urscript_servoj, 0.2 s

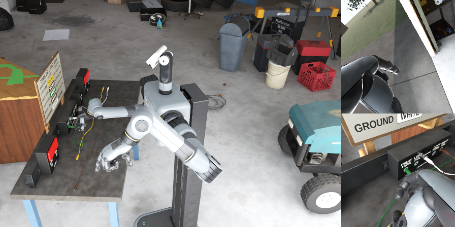R joints -14 28 0 120 8 -76 98, 486 -397 984, 41 37 -83, 26 -92 -27, 11, tips 17 27 107, 26 65 109, 6 44 75, -13 40 66. L joints -21 89 68 116 98 -98 22, 401 455 1426, 0 0 -100, -100 0 0, 71, tips 17 13 122, 29 -105 124, 6 -44 75, -13 -40 67. Torso joints 803. Base. Camera 515 1303 2251, -29 -77 -57, -94 34 3
servoj([-0.2483, 0.4862, 0.0078, 2.0974, 0.1369, -1.3316, 1.7017]) # right
rq_move(225) # right
set_thumb([0.017, 0.027, 0.107]) # right
set_index([0.026, 0.065, 0.109]) # right
set_middle([0.006, 0.044, 0.075]) # right
set_ring([-0.013, 0.040, 0.066]) # right
servoj([-0.3638, 1.5562, 1.1784, 2.0200, 1.7179, -1.7095, 0.3803]) # left
rq_move(66) # left
set_thumb([0.017, 0.013, 0.122]) # left
set_index([0.029, -0.105, 0.124]) # left
set_middle([0.006, -0.044, 0.075]) # left
set_ring([-0.013, -0.040, 0.067]) # left
set_torso([0.803])
set_base([0.000, 0.000, 0.0000])

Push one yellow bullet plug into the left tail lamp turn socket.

servoj([-0.2637, 0.5266, -0.0574, 2.1103, 0.1571, -1.2628, 1.6248]) # right
rq_move(223) # right
set_thumb([0.016, 0.027, 0.108]) # right
servoj([-0.3642, 1.5548, 1.1784, 2.0213, 1.7173, -1.7091, 0.3804]) # left
set_index([0.029, -0.105, 0.123]) # left
set_base([0.000, 0.000, -0.0003])
